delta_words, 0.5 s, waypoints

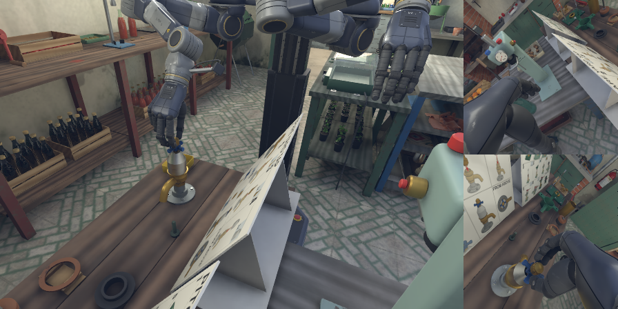R -135 353 587, 0 100 1, -33 1 -94, 26, tips 15 26 124, 24 67 125, 6 68 125, -10 41 64, -22 39 58. L 307 171 521, 0 100 0, 41 0 91, 96, tips 15 12 123, 21 -106 124, 4 -106 125, -13 -107 122, -28 -104 102. Base. Camera 546, 2 56 83, 100 -4 0

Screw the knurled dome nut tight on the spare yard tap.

R up 1 near 1 ccw 41 tipright 1 close 1t500500500i500499500m500500500r500499502l500500501 L right 0 tipaway 0 B500500500
